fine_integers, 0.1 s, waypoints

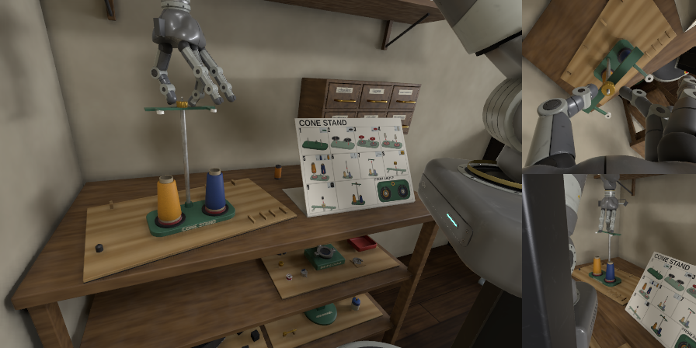R 702 -101 1107, 0 0 -100, -100 8 0, 37, tips 0 -32 176, 30 117 163, 0 28 178, -30 116 164. Base. Camera 346 447 1170, 24 -89 -38, -96 -28 5
70222,-10095,110706,21253,-23119,-18,3684,0,-3170,17562,3034,11682,16336,0,2844,17766,-3034,11605,16431,0,0,0

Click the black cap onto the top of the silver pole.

70234,-10087,110708,21428,-22969,-9,3590,0,-3073,17559,3034,12410,15751,0,2828,17759,-3034,12313,15805,1,0,-2
